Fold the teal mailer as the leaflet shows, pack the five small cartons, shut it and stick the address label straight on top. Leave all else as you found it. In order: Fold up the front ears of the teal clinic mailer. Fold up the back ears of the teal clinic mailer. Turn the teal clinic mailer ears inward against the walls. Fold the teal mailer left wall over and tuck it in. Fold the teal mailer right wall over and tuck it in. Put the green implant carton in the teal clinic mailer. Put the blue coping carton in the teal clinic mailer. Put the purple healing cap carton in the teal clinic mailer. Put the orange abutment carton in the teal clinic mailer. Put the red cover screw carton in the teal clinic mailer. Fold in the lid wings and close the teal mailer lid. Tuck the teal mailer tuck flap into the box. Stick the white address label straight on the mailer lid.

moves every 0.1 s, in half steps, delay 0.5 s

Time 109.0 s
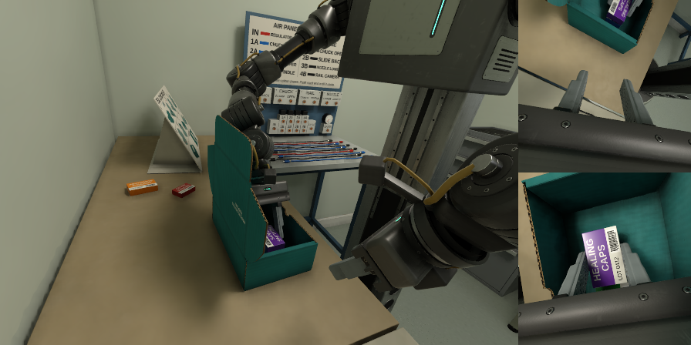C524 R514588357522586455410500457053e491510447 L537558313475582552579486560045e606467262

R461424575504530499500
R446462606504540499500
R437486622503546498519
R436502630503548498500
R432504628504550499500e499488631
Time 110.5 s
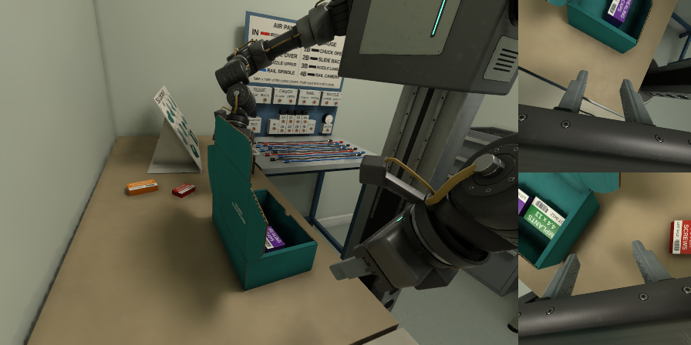C524 R476570409487589457406502533072e483495500 L538558313475582552579486560045e606467262

R359506501503538501500
R365512500503536501500
R395546498503530501500
R431576498503520501500
R468566500
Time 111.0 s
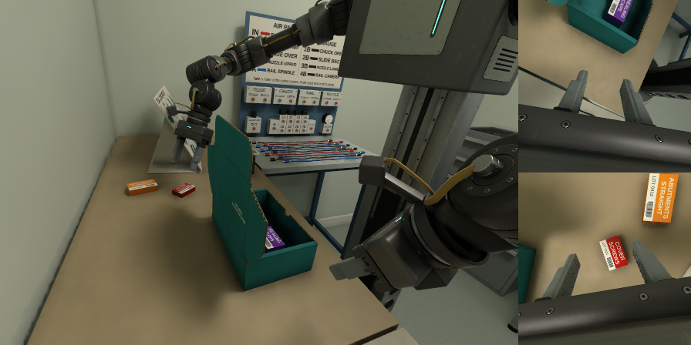C524 R438571413474591467424502565072e479492491 L538558313475582552579486560045e606467262

hold
R500504500
R503500501501500502500
hold
hold
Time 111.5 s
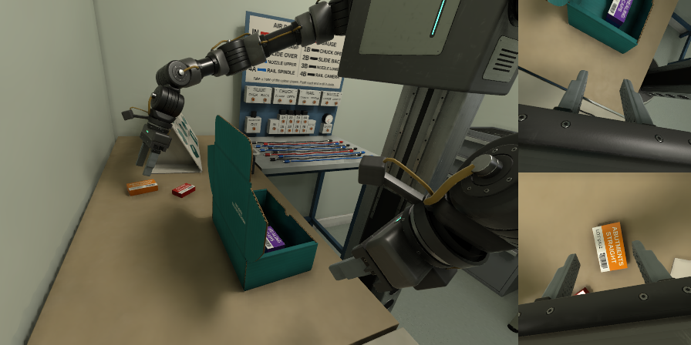C524 R415582413468592475440501580072e478495471 L537558313475582552579486560045e606467262

R499528498
R499552498
R500558500
R497536499498500501470
R500520500
